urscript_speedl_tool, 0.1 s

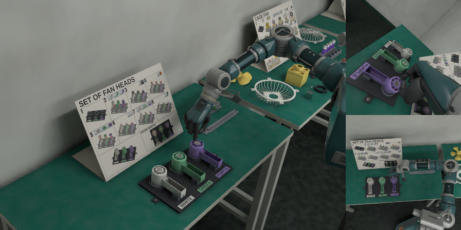R 161 931 1210, 0 100 0, -66 0 -75, 0, tips 20 41 101, 15 63 128, 6 44 74, -10 40 66, -22 38 60. Base. Camera 1035, 4 57 82, 100 -7 0

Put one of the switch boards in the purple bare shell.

speedl(in_tool([0.000, 0.000, 0.000, 0.00, 0.00, 0.00]), a=5)
rq_move(88)
set_thumb([-0.006, -0.106, -0.002])
set_index([0.003, 0.081, -0.020])
set_middle([0.000, 0.000, 0.000])
set_ring([0.000, 0.000, 0.000])
set_little([0.010, 0.000, 0.001])
set_base([0.000, 0.000, 0.00])
